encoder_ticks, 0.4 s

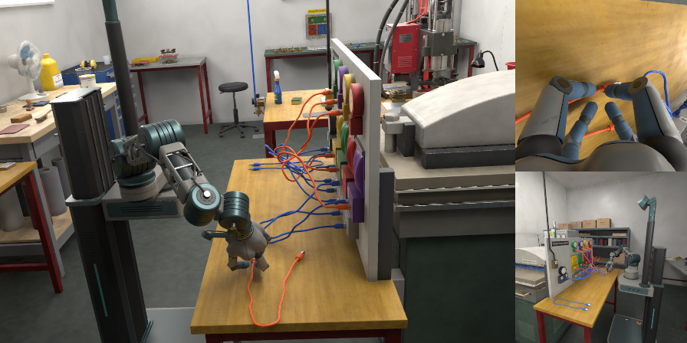R joints 95 -42 61 70 -59 63 -40, 396 -343 836, 6 56 -83, 77 50 40, 28, tips 0 -25 156, 21 0 155, 0 22 155, -21 0 155. Torso joints 580. Base. Camera 523 -1462 1522, -8 93 -36, 100 6 -7
3124,1566,2739,2846,1375,2762,1590,28,0,-25,156,21,0,155,0,22,155,-21,0,155,580,0,0,2048

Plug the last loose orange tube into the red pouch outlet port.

3031,1718,2741,2897,1216,2727,1698,36,0,-28,157,27,0,157,0,28,157,-27,0,157,581,0,0,2048
